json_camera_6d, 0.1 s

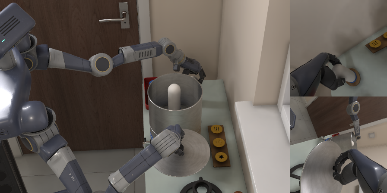R 117 180 1636, 52 49 70, -34 -64 69, 23, tips 15 27 124, 24 64 125, 6 66 124, -10 43 56, -22 41 51. L 215 -64 2133, 5 72 69, -99 10 -4, 39, tips 15 -19 124, 25 -73 125, 6 -74 125, -10 -41 58, -22 -41 52. Base. Camera 1569, -5 -72 -69
{"right": {"position": [0.117, 0.180, 1.636], "rotation": [-0.788, 0.593, 0.165, -0.336, -0.639, 0.692], "gripper": 0.023, "thumb": [0.015, 0.027, 0.124], "index": [0.024, 0.064, 0.125], "middle": [0.006, 0.066, 0.124], "ring": [-0.010, 0.043, 0.056], "little": [-0.022, 0.041, 0.051]}, "left": {"position": [0.215, -0.064, 2.133], "rotation": [0.097, 0.684, -0.723, -0.994, 0.102, -0.037], "gripper": 0.039, "thumb": [0.015, -0.019, 0.124], "index": [0.025, -0.073, 0.125], "middle": [0.006, -0.074, 0.125], "ring": [-0.010, -0.041, 0.058], "little": [-0.022, -0.041, 0.052]}, "base": [0.000, 0.000, 0.000]}

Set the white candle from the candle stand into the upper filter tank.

{"right": {"position": [0.117, 0.179, 1.636], "rotation": [-0.788, 0.593, 0.165, -0.336, -0.639, 0.692], "gripper": 0.009, "thumb": [0.014, 0.042, 0.119], "index": [0.023, 0.062, 0.124], "middle": [0.006, 0.055, 0.120], "ring": [-0.010, 0.042, 0.056], "little": [-0.021, 0.041, 0.051]}, "left": {"position": [0.213, -0.064, 2.132], "rotation": [0.097, 0.684, -0.723, -0.994, 0.102, -0.037], "gripper": 0.024, "thumb": [0.019, -0.055, 0.112], "index": [0.022, -0.053, 0.120], "middle": [0.006, -0.055, 0.119], "ring": [-0.010, -0.041, 0.058], "little": [-0.022, -0.042, 0.051]}, "base": [0.000, 0.000, 0.000]}
